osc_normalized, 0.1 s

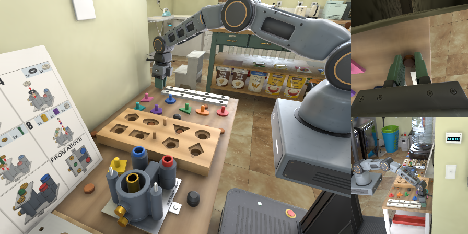R 670 -186 25, 12 -1 -99, -1 -100 1, 22. Base. Camera 302 573 380, 30 -79 -54, -93 -36 2

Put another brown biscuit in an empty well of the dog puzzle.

[-0.010, 0.075, 0.073, 0.000, 0.000, 0.000, 0.55, 0.000, 0.000, 0.000]
